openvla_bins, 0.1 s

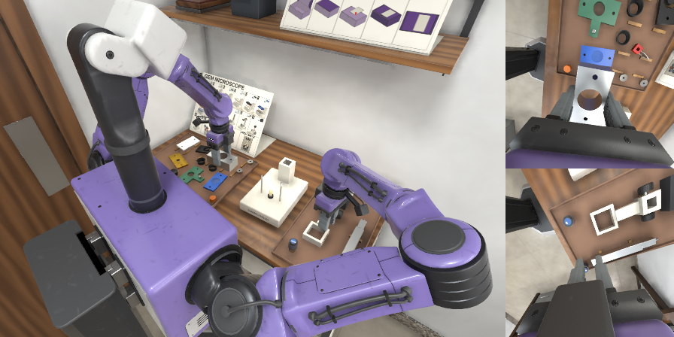R 211 153 813, 0 77 64, 72 -45 53, 22. L -113 -41 1050, -1 76 65, 53 -55 65, 52. Base. Camera 812, 0 -77 -64

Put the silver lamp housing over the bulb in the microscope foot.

128 128 128 128 128 128 60 145 132 121 128 128 128 113 128 128 128
